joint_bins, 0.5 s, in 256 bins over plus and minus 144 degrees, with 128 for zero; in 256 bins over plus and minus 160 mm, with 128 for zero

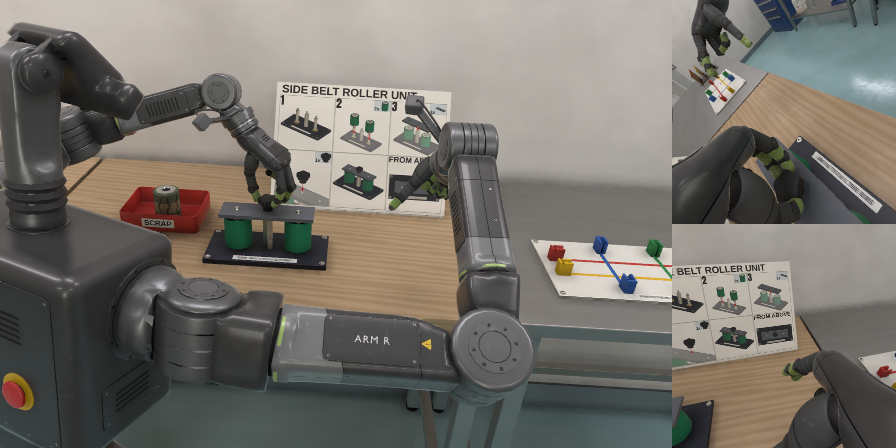R joints 85 70 -46 99 91 -73 48, 539 -319 202, 8 57 -82, 99 -14 0, 96, tips 15 -10 124, 23 102 126, 7 104 125, -10 41 66, -21 39 60. L joints 102 19 -75 80 106 -74 -25, 519 -35 127, 0 1 -100, -6 100 1, 27, tips 16 -26 124, 24 -68 125, 6 -68 125, -10 -43 56, -22 -42 51. Torso joints 190. Base. Camera -345 -558 643, 80 34 -49, 42 -91 5

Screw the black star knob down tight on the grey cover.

128 128 128 128 128 128 128 255 128 128 128 128 128 128 128 128 128 128 128 128 128 128 128 128 116 132 106 134 106 92 85 130 148 134 129 117 130 128 117 131 128 128 128 128 128 128 128 128 128 128
